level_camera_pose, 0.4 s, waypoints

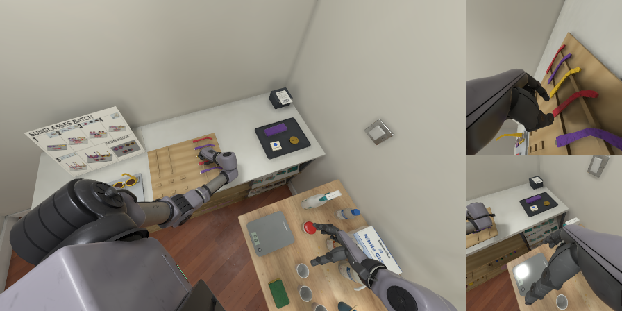R 268 583 -41, -57 82 -3, 44 34 83, 96, tips 15 -12 123, 26 105 124, 5 106 125, -16 106 122, -40 102 103. L -170 852 367, -56 82 -15, 48 17 -86, 14, tips 15 -26 124, 22 -67 126, 5 -43 74, -11 -40 66, -27 -38 60. Base. Head 46 65. Camera 1727, 0 91 42, 100 0 0
R567646240443582497544534583096t500500500i500500500m500500500r500500500l500500500 L458713342444582485548517414014t500500500i500500500m500500500r500500500l500500500 B500500500 E500500

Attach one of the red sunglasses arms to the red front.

L458720342444582485548517414014
